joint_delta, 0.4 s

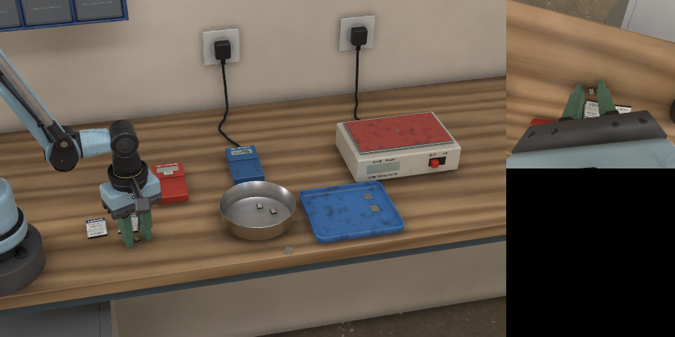R joints -4 10 157 0 90 -108, 244 19 13, 0 0 -100, -92 -38 0, 26. Camera 267 -1036 883, 15 80 -57, 98 -20 -2

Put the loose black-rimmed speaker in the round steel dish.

R500500500500500500474
